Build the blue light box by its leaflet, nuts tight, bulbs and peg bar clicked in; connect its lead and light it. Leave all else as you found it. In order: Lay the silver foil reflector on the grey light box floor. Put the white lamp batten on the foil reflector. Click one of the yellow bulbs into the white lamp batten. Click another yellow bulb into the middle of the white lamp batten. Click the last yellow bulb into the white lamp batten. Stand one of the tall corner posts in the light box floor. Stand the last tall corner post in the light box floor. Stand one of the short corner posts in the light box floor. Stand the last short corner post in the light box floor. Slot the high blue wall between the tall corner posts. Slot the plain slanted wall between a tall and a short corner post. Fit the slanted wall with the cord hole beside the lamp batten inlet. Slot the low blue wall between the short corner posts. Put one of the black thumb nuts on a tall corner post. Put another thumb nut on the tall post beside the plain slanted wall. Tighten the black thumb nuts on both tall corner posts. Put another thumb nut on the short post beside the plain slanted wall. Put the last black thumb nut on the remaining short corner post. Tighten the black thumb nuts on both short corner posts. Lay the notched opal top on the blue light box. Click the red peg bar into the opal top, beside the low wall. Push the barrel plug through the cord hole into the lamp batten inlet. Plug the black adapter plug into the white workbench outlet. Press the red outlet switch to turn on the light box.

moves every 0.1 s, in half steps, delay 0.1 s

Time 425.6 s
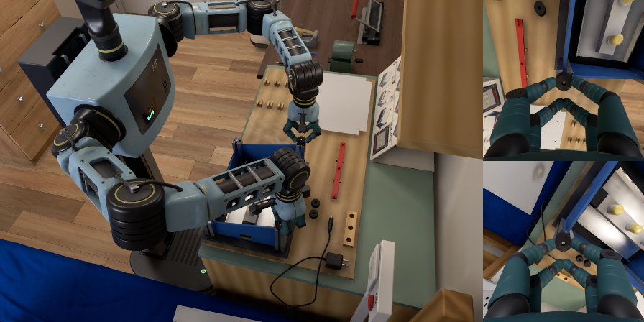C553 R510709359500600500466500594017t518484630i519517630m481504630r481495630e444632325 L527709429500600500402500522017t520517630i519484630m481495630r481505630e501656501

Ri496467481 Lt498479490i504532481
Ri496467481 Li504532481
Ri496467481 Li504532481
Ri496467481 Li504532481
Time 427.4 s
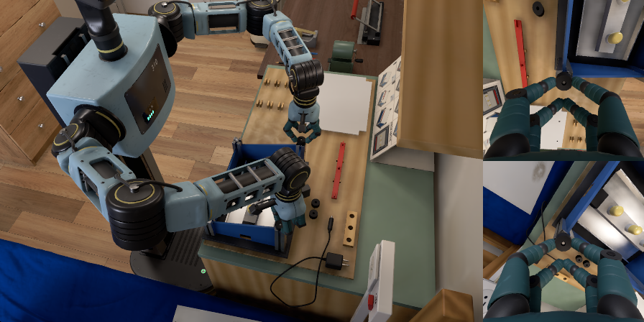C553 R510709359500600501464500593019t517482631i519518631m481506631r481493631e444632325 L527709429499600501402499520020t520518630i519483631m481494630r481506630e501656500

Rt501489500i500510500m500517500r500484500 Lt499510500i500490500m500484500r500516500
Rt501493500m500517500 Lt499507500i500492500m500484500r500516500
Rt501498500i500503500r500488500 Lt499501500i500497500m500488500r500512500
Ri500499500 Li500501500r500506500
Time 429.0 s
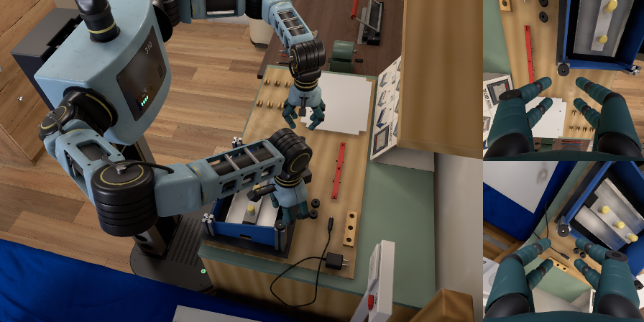C553 R510693359500600501464499593034t519475631i519525631m481525631r481475631e444616325 L527693429499600501402499521034t519525631i519475631m481475631r481524631e501640501

R497444500e502448501 L496446502e500446497
R497444500e502448501 L496446502e500446497
R499444502e503448503 L497446500e500446497
R499452502e505450504 L499452502e500450497
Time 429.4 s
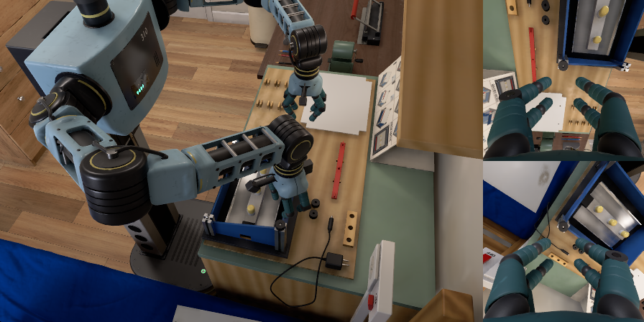C553 R510685359500600501464499593034t519475631i519525631m481525631r481475631e444610325 L526685429499600501402499521034t519525631i519475631m481475631r481524631e501633501

R499466502e506460502 L499464502e500458497
hold
hold
hold
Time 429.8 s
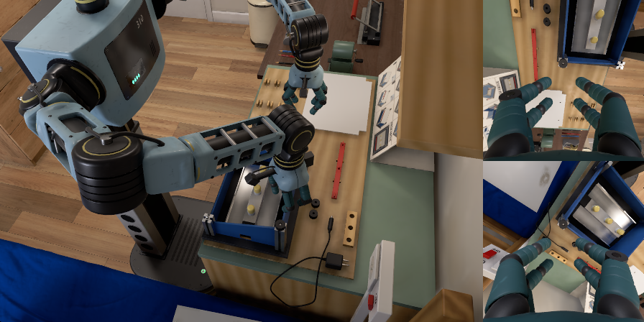C553 R510680359500600501464499593034t519475631i519525631m481525631r481475631e444602325 L526679429499600501402499521034t519525631i519475631m481475631r481524631e501626501

hold
R502480507t500501500i500498500m500498500r500502500 L499478514501492498500t500509500i500491501m500491500r500510501
R510472516501498498500t500505499i500492498m500492498r500508498 L498464527501482498500t500521500i500479501m500479500r500522501
R523502532502494494500t500502500i500497499m500497499r500504499 L500464547504462498500t500531500i500468500m500469500r500532500
R537552546504488488500t500499501i500502501m500502501r500498501 L500480560507444501500
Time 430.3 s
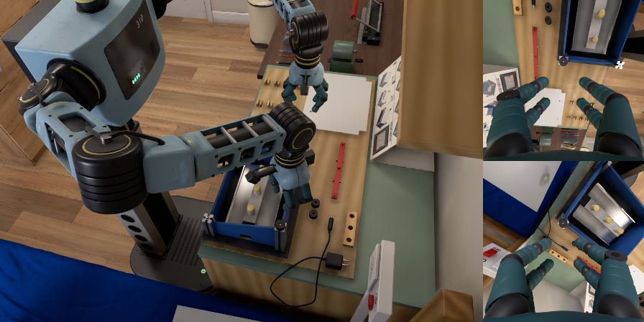C553 R511678359500600501464499593030t519476630i519523630m481522631r481478631e445601325 L527677430500600501401500517051t519535632i519467632m481467632r481533632e501625502

R547594556507482482500t500498501 L502494564509430502500i500485499m500485499
R551610557511478478500i500503501r500496501 L505500561509424502500t500504499
R551616557513474475500 L504502555510422503500
R550616556514472473500m500501500 L502502551510422503500
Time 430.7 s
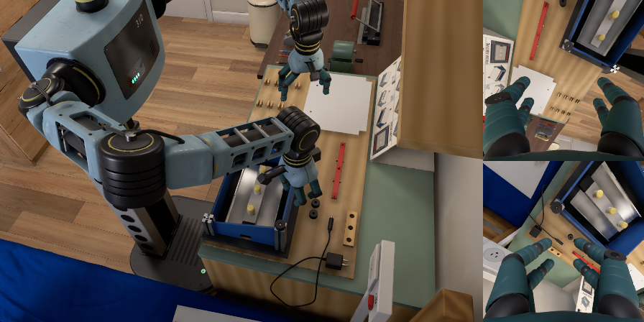C553 R518689368507600504456499590032t519476631i519524631m481524631r481476631e451608330 L527675440498600504402499482099t519558631i519443631m481443632r481557631e499624509

R549616558516472471500 L499500548509422505500
R549616558516472471500 L500500547509422505500
R547616556516474474500 L500500547508422506500
R544616551516476477500 L502500545508422506500
